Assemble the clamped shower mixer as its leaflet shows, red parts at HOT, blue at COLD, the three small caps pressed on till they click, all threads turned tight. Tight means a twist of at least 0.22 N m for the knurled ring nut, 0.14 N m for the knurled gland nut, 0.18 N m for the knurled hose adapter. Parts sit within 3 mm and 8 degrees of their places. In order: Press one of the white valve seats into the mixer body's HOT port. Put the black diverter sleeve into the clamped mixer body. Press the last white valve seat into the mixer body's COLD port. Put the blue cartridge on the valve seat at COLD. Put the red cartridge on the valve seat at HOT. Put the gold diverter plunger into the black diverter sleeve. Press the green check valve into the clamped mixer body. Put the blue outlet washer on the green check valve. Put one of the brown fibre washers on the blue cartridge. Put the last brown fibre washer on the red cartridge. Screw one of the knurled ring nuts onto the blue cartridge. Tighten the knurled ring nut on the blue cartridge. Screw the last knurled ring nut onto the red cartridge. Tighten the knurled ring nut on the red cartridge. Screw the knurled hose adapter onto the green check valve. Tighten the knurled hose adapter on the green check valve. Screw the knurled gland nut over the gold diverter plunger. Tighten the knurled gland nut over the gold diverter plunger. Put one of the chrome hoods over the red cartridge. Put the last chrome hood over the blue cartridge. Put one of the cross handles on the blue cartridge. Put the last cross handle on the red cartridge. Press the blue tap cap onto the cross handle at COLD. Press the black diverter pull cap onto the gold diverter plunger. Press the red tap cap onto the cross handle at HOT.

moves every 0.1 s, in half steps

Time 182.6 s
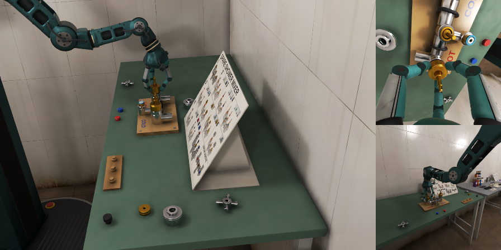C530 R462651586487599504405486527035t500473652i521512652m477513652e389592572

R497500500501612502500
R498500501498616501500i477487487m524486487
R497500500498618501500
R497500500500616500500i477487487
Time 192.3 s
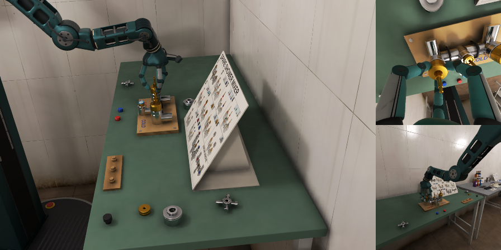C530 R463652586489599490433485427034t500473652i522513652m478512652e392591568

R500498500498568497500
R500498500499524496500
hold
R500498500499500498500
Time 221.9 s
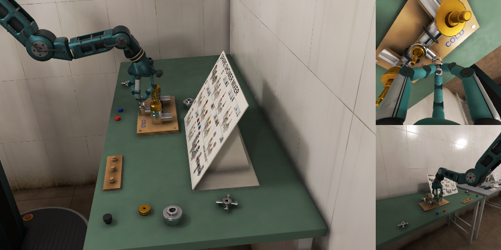C530 R450653566489599496408488464014t500485651i513508653m486508653e375594553

R497504502498500501500
hold
hold
R497502500t500518491i475486483m525486483
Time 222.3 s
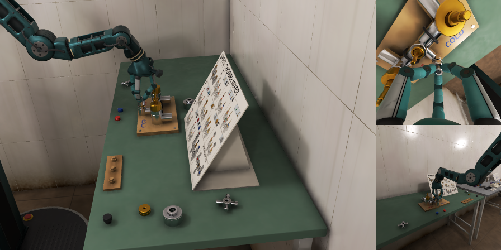C530 R450653566489599496408488464014t500485651i513508653m486508653e375594553

R497502500501496502500t500506497i491495495m509495495
R497502500500494500500t500499500i501500500m499500500
R497502500498484501500t500498500i501501500m499501500
R497502500498446501500t500498500i502501500m498501500
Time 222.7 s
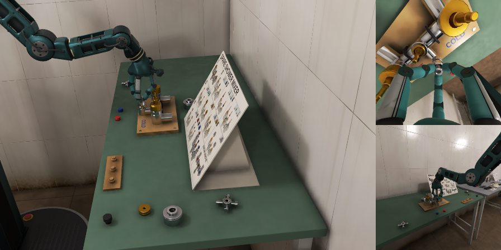C530 R450653566489599494412487454018t500483651i515509653m485509653e376594553

R497502500500406503500t500498500i502501500m498501500
R498500501501386502500t500497500i503502500m497502500
R498500501503382500500
R498500501502384499500t500498500
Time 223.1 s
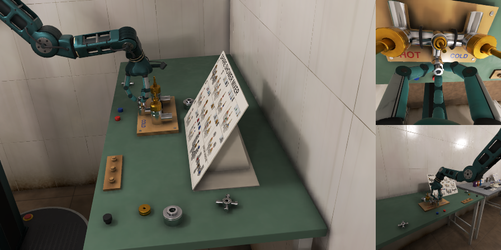C530 R450653566496599487475487404024t500480651i518510653m482510653e381590551

R500500500500384500500
R500498500500384500500m499501500
R500498500500382500500i502501500m498501500
R500500500500384500500t500500501
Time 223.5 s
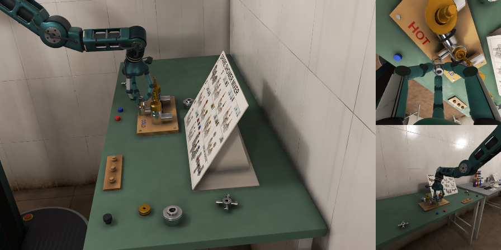C530 R450653566508599489558486419026t500479651i519511653m481511653e390583552

R500500500501384502500
R500498500501384502500t500499501
R499498498500384500500
R499498498500382500500i500500499
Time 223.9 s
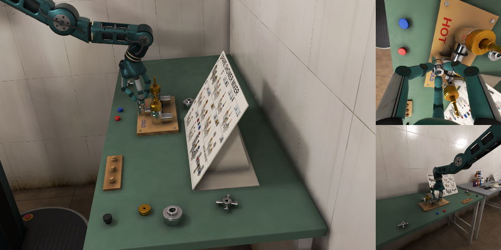C530 R450653566513599499599487492028t500478652i520511653m480511653e397574556

R500498500500382500500
R502500499499384498500m501500500
R502502499499384498500
R503500500499384498500
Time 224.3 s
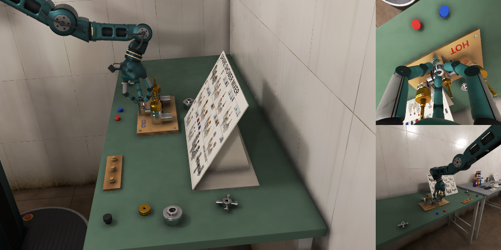C530 R450653566509599510570487570028t500478652i520511652m481511653e395575560

R501500502499384498500
R500500500497382500500
R500500500499382498500
R501500502500384500500
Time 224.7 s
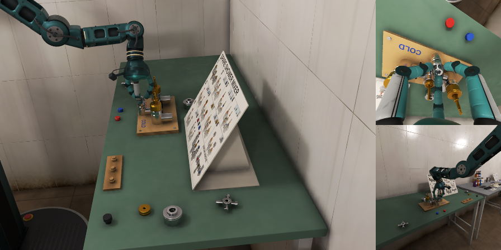C530 R450653566499599513491487599028t500478652i520511652m481511653e387584560

R500502500500384500500
R501500502499384498500
R500500500499384498500
R500500500502382499500
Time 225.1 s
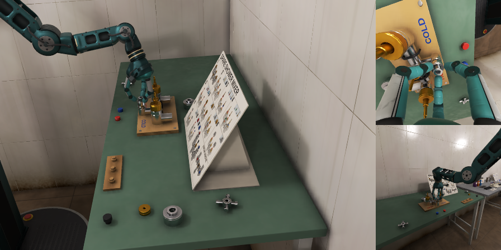C530 R450653566489599507418487556028t500478652i520511652m481511653e379591558

R500502500502392499500
R500500500500432497500
hold
R500500500500496500500
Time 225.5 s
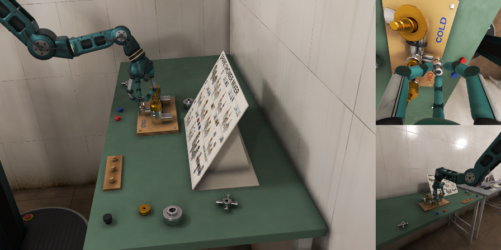C530 R450653566488599502403488519028t500478652i520511652m481511653e375594555

hold
hold
Rt500502500i498499500m503498499
R499500498500502500500t500504500i496498500m505497499
R499500498500504500500
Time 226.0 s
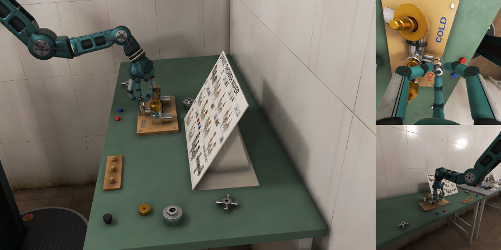C530 R450653566488599502403488519024t500480652i518511652m483510652e375594555

R500500500500506500500t500504500i496498500m504498500
R498502501500506500500t500499500i496498500m501499500
R498502501500508500500i496498500m499500500
R499500498500512500500i496498500
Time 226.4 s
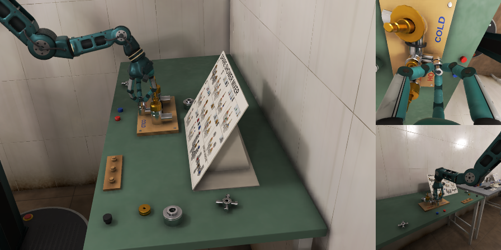C530 R450653566488599503404488524019t500480652i514508653m485509652e375594556

R500500500501522502500t500506498i495497497m507496497
R500502500501558502500t500516493i484491489m519489489
R499502498498594501500t500517492i483490488m520488488
R499500498498612501500t500516492i480489487m521488487
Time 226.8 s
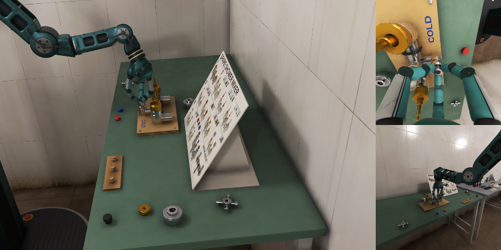C530 R450653566490599508421487560014t500484651i513507652m486508652e378592557

R499502498500616500500t500517491i477487484m524486484
R497502500500616500500t500519490i475485481m527484481
R497502500500616503500t500522488i472484478m530483478
R499502498501616504500t500523487i471483477m531482476
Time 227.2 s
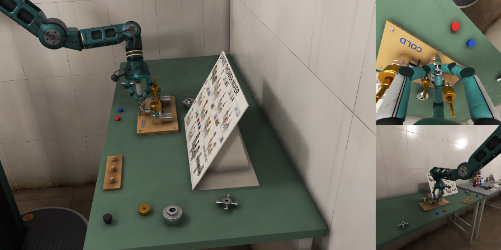C530 R450653566500599513495487599014t500484651i513507652m486508652e386585561

R497502500501616502500
R497502500501614502500
R497502500501614502500
R497502500501616502500
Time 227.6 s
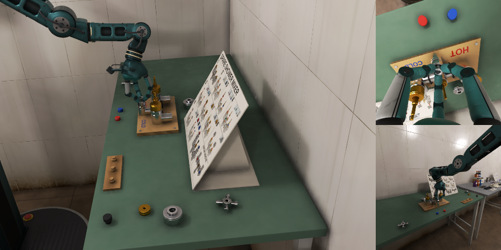C530 R450653566510599508571487569014t500484651i513507652m486508652e395576560

R497502500501616502500
R497502500503616500500
R497502500503616500500
R497502500503616500500
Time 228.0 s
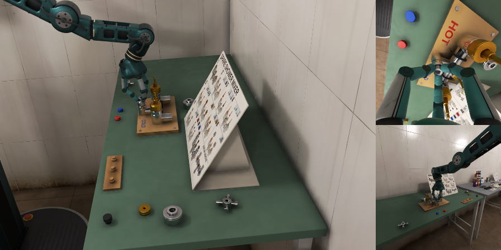C530 R450653566513599497599487491014t500485651i513507652m486508652e398573557

R498502501502616499500
R498502501502616499500
R500502500503616498500
R500502500503616498500
